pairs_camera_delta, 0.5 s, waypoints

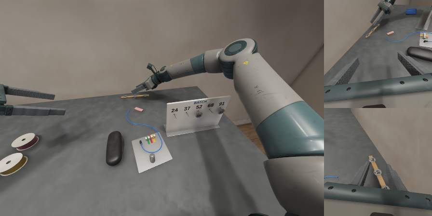R -181 -129 750, -81 25 53, 31 -60 74, 54. L -429 -17 433, 48 10 87, 76 46 -47, 128. Camera 441, 0 -78 -63

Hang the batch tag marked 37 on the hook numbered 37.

R: position x=-14 y=+31 z=+38 rotation rx=-0.1 ry=+0.4 rz=+0.2 | L: position x=+0 y=+0 z=+0 rotation rx=+0.1 ry=+0.0 rz=+0.1
